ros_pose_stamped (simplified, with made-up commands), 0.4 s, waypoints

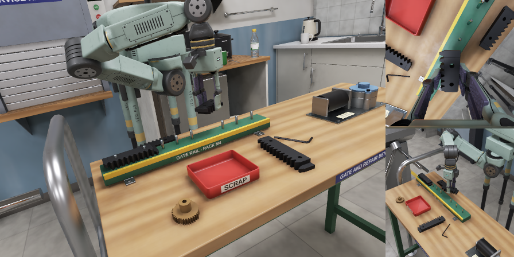R 583 -13 979, 0 1 -100, -87 -50 0, 38. Camera 1163 -331 1174, -85 37 -37, 45 88 -13
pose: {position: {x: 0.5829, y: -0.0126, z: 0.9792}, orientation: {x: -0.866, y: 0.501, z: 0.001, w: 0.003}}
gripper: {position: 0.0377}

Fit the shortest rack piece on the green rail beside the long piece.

pose: {position: {x: 0.5979, y: -0.1400, z: 0.9693}, orientation: {x: -0.725, y: 0.689, z: -0.002, w: -0.001}}
gripper: {position: 0.0249}
